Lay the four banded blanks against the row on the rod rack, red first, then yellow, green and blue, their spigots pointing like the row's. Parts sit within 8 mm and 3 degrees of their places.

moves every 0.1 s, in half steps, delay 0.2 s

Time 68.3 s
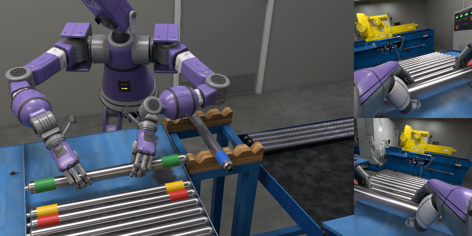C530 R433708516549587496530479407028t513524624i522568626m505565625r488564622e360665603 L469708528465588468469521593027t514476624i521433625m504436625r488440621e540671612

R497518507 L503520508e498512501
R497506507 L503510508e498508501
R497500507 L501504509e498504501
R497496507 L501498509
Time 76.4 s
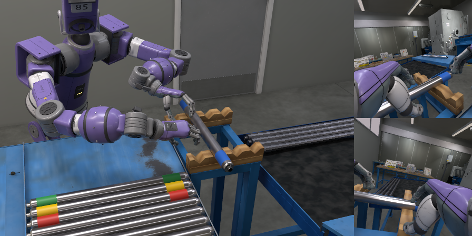C530 R513692558530584546592462508050t515514624i521579625m504580625r487580622e404671549 L510692596538581456408538491050t515486624i521421625m504420625r487420621e505673679

B498480545
B498483538
B499487530
B499491521
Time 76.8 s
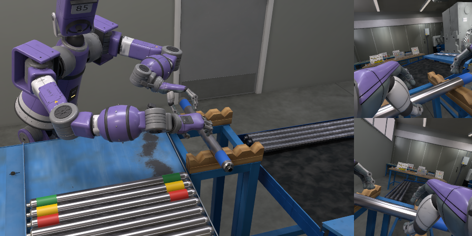C530 R522692570523584549590462522050t515514624i521579625m504580625r487580622e416671545 L513692607544581462410538478050t515486624i521421625m504420625r487420621e495673689

B499495511
hold
hold
hold
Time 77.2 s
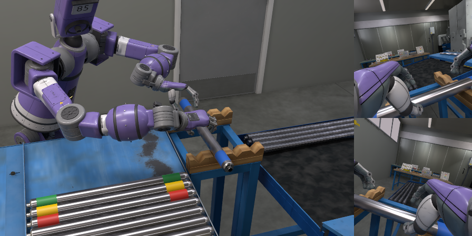C530 R525692575521584551589462527050t515514624i521579625m504580625r487580622e421671543 L514692611546581465412538473050t515486624i521421625m504420625r487420621e491673693

hold
hold
hold
R506508506 L506508506
R516518511500498500500 L514520510500498500500
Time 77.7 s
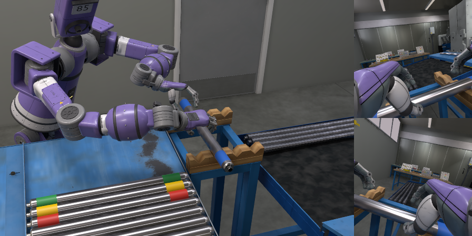C530 R525692575521584551589462526050t515514624i521579625m504580625r487580622e421671543 L514692611546581465412538473050t515486624i521421625m504420625r487420621e491673693

R528534518500496500500 L523536518500496500500
R536544523498496501500 L528546522501496502500
R533550522498496501500 L527550521
R528550518 L524548516500498500500e495516522
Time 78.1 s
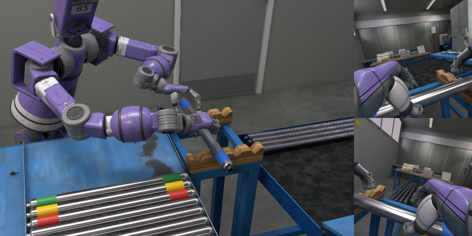C530 R529697577520584551588462528050t515514624i521579625m504580625r487580622e425672547 L517698614546582466412538472050t515486624i521421625m504420625r487420621e490675695

R521546510 L518544510e495512515
R518538505500500500500t500503500i500497500m500497500r500497500 L515536505t500497500i500503500m500503500r500503500e496514512
R511530502t500505500i500495500m500495500r500495500 L511530502t500495500i500505500m500505500r500505500e497512507
R507520503i500495500m500495500r500495500 L507518503i500505500
